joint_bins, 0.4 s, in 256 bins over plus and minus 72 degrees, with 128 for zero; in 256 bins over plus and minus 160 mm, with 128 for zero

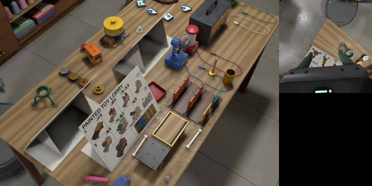R joints 27 25 90 0 66 -34, 423 -261 269, 0 0 -100, -13 99 0, 87. Torso joints 494. Base. Camera 1064 -1014 1379, -2 59 -80, 100 5 0

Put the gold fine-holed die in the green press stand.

106 134 130 128 119 95 159 128 128 128 128
